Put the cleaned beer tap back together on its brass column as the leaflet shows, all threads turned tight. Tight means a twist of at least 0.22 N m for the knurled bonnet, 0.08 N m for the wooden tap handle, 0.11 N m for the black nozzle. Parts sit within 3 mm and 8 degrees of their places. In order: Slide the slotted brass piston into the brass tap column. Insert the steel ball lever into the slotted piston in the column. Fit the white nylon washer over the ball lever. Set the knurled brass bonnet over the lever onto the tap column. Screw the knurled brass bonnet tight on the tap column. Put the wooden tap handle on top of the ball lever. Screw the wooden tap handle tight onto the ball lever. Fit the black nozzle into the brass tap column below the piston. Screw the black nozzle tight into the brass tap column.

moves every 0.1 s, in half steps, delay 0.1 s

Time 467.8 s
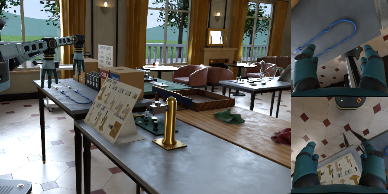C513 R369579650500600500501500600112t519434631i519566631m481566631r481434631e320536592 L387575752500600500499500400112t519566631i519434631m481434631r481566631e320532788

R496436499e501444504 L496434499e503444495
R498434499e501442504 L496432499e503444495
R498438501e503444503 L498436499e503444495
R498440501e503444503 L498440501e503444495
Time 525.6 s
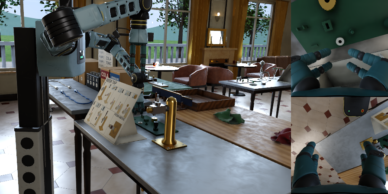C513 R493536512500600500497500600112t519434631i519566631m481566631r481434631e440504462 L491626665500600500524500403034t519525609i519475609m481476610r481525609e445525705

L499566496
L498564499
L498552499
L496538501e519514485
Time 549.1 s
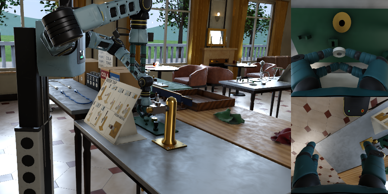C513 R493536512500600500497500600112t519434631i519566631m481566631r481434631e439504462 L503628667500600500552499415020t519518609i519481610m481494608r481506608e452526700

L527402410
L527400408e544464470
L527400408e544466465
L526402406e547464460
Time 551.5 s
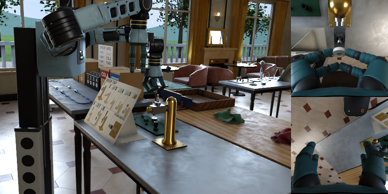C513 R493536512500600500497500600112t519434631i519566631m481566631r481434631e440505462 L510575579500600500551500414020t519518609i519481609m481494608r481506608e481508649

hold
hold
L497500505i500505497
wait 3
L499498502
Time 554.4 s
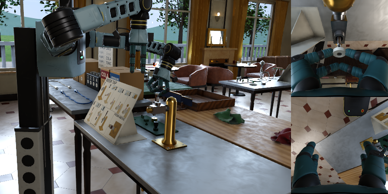C513 R493536512500600500497500600112t519434631i519566631m481566631r481434631e439505462 L511578579465591476551498414020t519518609i519481609m481494608r481506608e481520652

hold
L497504503
hold
L497500503
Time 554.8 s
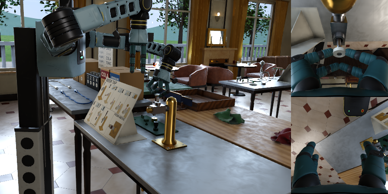C513 R493536512500600500497500600112t519434631i519566631m481566631r481434631e439505462 L511578580465591476552498414020t519518609i519481609m481494608r481506608e481521652

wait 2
L499508502501500496500
L499516502502500493500
L499526502504500491500
L496530501506500490500
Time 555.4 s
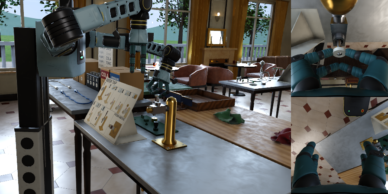C513 R493536512500600500497500600112t519434631i519566631m481566631r481434631e439505462 L511580580467592477551497414020t519518609i519481609m481494608r481506608e481521652

L496530501
L496526501504500493500
L499520502
L499514502
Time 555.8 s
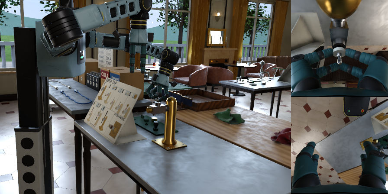C513 R493536512500600500497500600112t519434631i519566631m481566631r481434631e439505462 L511585579471593480551497414020t519518609i519481609m481494608r481506608e481522651

L497508503
Lt500498499i500503498m500502499r500498499
Lt500499500i500501500m500501500r500499500
Lt500501500i500499501m500499500r500501500
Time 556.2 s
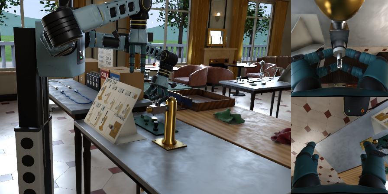C513 R493536512500600500497500600112t519434631i519566631m481566631r481434631e440505462 L511586580472594480551497414020t519518609i519482608m481493608r481506608e481522651

Lt500503500i500496501m500497500r500503500
Lt500505500i500495501m500495500r500505500
Lt500510503i500490504m500483501r500517501
Li500491504r500516501
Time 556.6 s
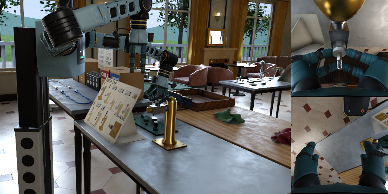C513 R493536512500600500497500600112t519434631i519566631m481566631r481434631e440505462 L511587580472594480551497414028t519522609i519478609m481490608r481510608e481523651

Lt500503501i500496502r500513501
Lt500499498i500501498m500494500
Lt500498498i500502498
hold
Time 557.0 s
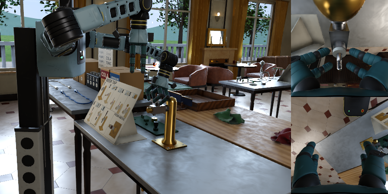C513 R493536512500600500497500600112t519434631i519566631m481566631r481434631e439505462 L511587580472594480551497414035t519525610i519474610m481475609r481525610e481523652

hold
Lm500499500
Lt500505507i500495507m500495507r500505507
Lt500517517i500483517m500482517r500518517
Lt500530520i500469520m500468521r500532521
Lt500533514i500469515m500468516r500532516
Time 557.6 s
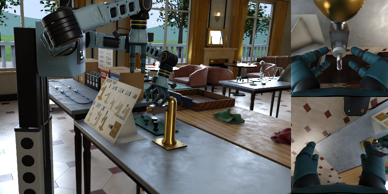C513 R493536512500600500497500600112t519434631i519566631m481566631r481434631e439505462 L511587580472594480551497414066t519542626i519460625m481460624r481540625e481523652

Lt500522506i500474507m500474507r500526507
Lr500514501
Lt500504500i500493500
hold
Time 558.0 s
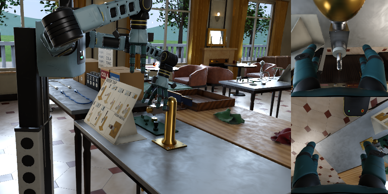C513 R493536512500600500497500600112t519434631i519566631m481566631r481434631e439505462 L511587580472594480551497414112t519565631i519434631m481434631r481566631e481523652

L499496502t500496500i500505500m500506500r500495500
L499478502t500489500i500512500m500512500r500488500
L499456502
L501440504t500490499i500510499m500510499r500490499
L505432511502500499500t500490499i500510499m500510499r500490499
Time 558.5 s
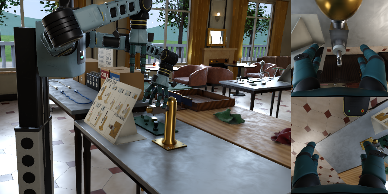C513 R493536512500600500497500600112t519434631i519566631m481566631r481434631e439505462 L512583580472594480551497414094t519555632i519445632m481445632r481555632e481520652

L519424526503502497500t500489500i500510500m500511500r500489500
L533420547507506496500t500488500i500511500m500512500r500488500
L542430578509510494500t500488500i500512500m500512500r500488500
L539452606510512491500t500488500i500511500m500512500r500488500
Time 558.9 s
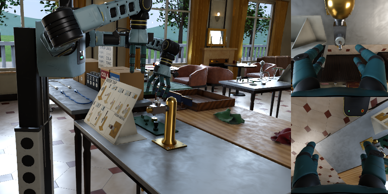C513 R493536512500600500497500600112t519434631i519566631m481566631r481434631e439505462 L515571584473595483550498413069t519542631i519456631m481457631r481543631e481514654

L522490629508512490500t500488500i500511500m500512500r500488500
L507524639507510488500t500489500i500512500m500512500r500488500
L495546642505510488500t500495500i500511500m500506500r500495500e467506602
L489556644506510490500t500496500i500505500m500505500r500495500
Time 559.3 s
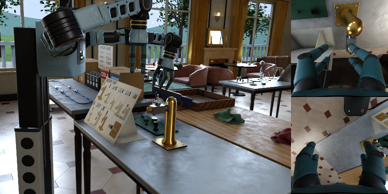C513 R493536512500600500497500600112t519434631i519566631m481566631r481434631e439505462 L519569605478597488544499410042t519527631i519469631m481470631r481530631e477513669

L489558642506512490500
L489558642508512490500t500495499i500506499m500507499r500492499
L489558642508510490500t500499500i500501500m500501500r500499500
L488560640506510490500i500502500m500501500r500499500
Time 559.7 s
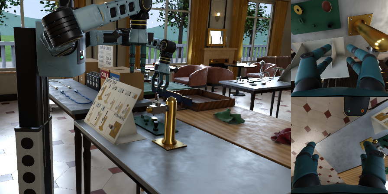C513 R493536512500600500497500600112t519434631i519566631m481566631r481434631e439505462 L518579628484598492538499408033t519524631i519475631m481475631r481525631e469515685

L490566637505510488500
L492574633505512488500t500501500
L495582628505510488500
L496590621505510488500
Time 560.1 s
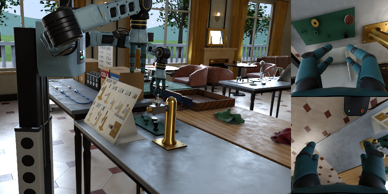C513 R493536512500600500497500600112t519434631i519566631m481566631r481434631e439505462 L517590650490599495533499406034t519525631i519475631m481475631r481525631e459519695

L498598615505510488500e462524529
L498604608505510486500e472526520
L499602596505510488500
L499594581505508488500
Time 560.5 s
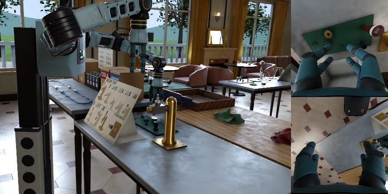C513 R493536512500600500497500600112t519434631i519566631m481566631r481434631e439505462 L517607669496600498527499404034t519525631i519475631m481475631r481525631e453523699

L500576554
L500560529
L501538510
L499520502
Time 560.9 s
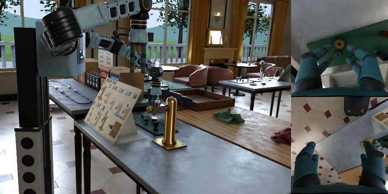C513 R493536512500600500497500600112t519434631i519566631m481566631r481434631e439505462 L517619678499600500525500403034t519525631i519475631m481475631r481525631e453528699

L498508501
hold
hold
hold
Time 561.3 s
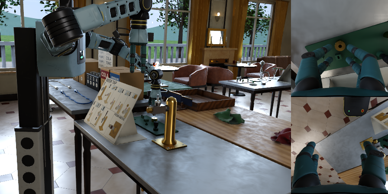C513 R493536512500600500497500600112t519434631i519566631m481566631r481434631e439505462 L517621678500600500525500403034t519525631i519475631m481475631r481525631e453528699

L499498498500502500500
hold
hold
hold
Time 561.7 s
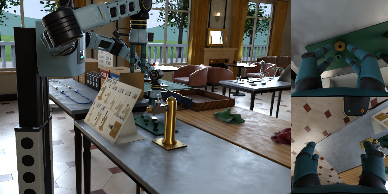C513 R493536512500600500497500600112t519434631i519566631m481566631r481434631e439505462 L517621678500600500524500403034t519525631i519475631m481475631r481525631e454528698

hold
hold
hold
L498498499
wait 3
L498522499
L499544498499500498500
L499558498
L499556498
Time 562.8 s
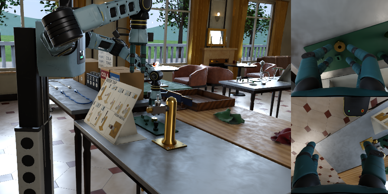C513 R493536512500600500497500600112t519434631i519566631m481566631r481434631e439505462 L517625678500600500524500403034t519525631i519475631m481475631r481525631e455531697

L499546498
L498534501
hold
L498508501
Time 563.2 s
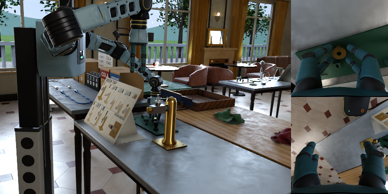C513 R493536512500600500497500600112t519434631i519566631m481566631r481434631e439505462 L517633678500600500524500403034t519525631i519475631m481475631r481525631e456534694

hold
hold
hold
Lt500495500i500505500m500505500r500495500
hold
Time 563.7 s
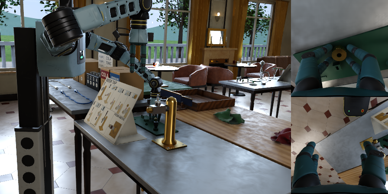C513 R493536512500600500497500600112t519434631i519566631m481566631r481434631e439505462 L517634678500600500524500403034t519525631i519475631m481475631r481525631e457534694

Lt500495500i500506500m500505500r500495500
Lt500495500i500506500m500505500r500495500
Lt500495500i500505500m500505500r500495500
Lt500495500i500506500m500505500r500495500
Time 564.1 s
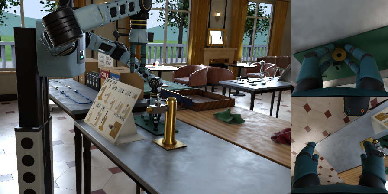C513 R493536512500600500497500600112t519434631i519566631m481566631r481434631e439505462 L517634678500600500524500403021t519518631i519482631m481481631r481519631e457534694

Lt500499500i500501500m500505500r500495500
Lt500501500m500503500r500499500
Lt500495498i500509497m500507497r500493497
Lt500490496i500515494m500512495r500487495
